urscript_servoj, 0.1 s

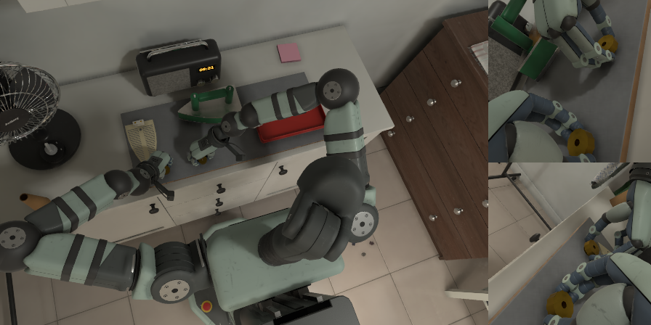R joints 122 8 46 111 7 -10 -75, 384 69 25, 0 -1 -100, -3 100 -1, 20, tips 13 23 104, 20 56 105, 5 55 106, -9 36 47. L joints 138 61 29 142 32 19 -60, 382 189 26, 0 0 -100, -83 56 0, 20, tips 12 -22 104, 20 -56 106, 6 -55 105, -9 -36 47. Torso joints 631. Base. Camera 42 139 1016, 28 -18 -94, -30 -95 10
servoj([2.1320, 0.1384, 0.7976, 1.9402, 0.1164, -0.1782, -1.3110]) # right
rq_move(193) # right
set_thumb([0.013, 0.023, 0.104]) # right
set_index([0.020, 0.056, 0.105]) # right
set_middle([0.005, 0.055, 0.106]) # right
set_ring([-0.009, 0.036, 0.047]) # right
servoj([2.4131, 1.0593, 0.5113, 2.4742, 0.5529, 0.3398, -1.0454]) # left
rq_move(190) # left
set_thumb([0.012, -0.022, 0.104]) # left
set_index([0.020, -0.056, 0.106]) # left
set_middle([0.006, -0.055, 0.105]) # left
set_ring([-0.009, -0.036, 0.047]) # left
set_torso([0.631])
set_base([0.000, 0.000, 0.0000])

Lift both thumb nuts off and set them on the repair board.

servoj([2.1299, 0.1359, 0.7943, 1.9418, 0.1170, -0.1721, -1.3138]) # right
rq_move(240) # right
set_thumb([0.013, 0.029, 0.103]) # right
set_index([0.020, 0.053, 0.105]) # right
set_middle([0.005, 0.052, 0.105]) # right
rq_move(237) # left
set_thumb([0.013, -0.027, 0.104]) # left
set_index([0.020, -0.053, 0.105]) # left
set_middle([0.006, -0.052, 0.104]) # left
set_ring([-0.009, -0.036, 0.048]) # left
